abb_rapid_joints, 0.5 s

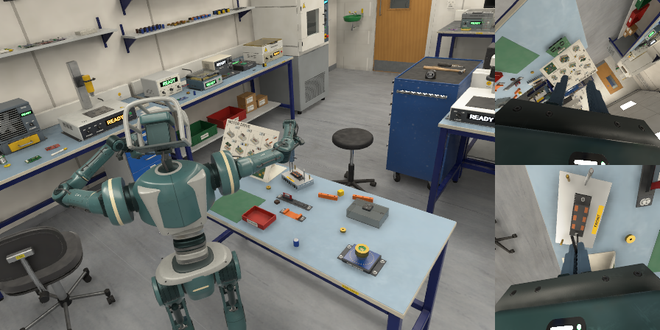R joints 64 68 -54 43 75 -91 -61, 429 -667 907, -1 0 -100, -55 83 0, 3. L joints 78 45 -57 115 79 -60 -37, 501 55 1140, 49 -68 -55, 76 3 65, 36. Torso joints 388. Base. Camera -1157 7 1883, 84 -22 -50, -32 -94 -12
T_ROB_R: MoveAbsJ [63.8,67.9,-53.8,43.3,74.7,-91.2,-61.5], vmax, fine, tool0;
T_ROB_R: g_MoveTo 3.2;
T_ROB_L: MoveAbsJ [77.6,45.3,-57.1,114.7,79.4,-59.9,-36.9], vmax, fine, tool0;
T_ROB_L: g_MoveTo 35.7;
Set_torso [388.2];
Set_base [0.0,0.0,0.0];

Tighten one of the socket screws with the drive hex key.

T_ROB_R: MoveAbsJ [62.6,67.7,-52.1,43.4,74.2,-90.9,-42.6], vmax, fine, tool0;
T_ROB_R: g_MoveTo 0.4;
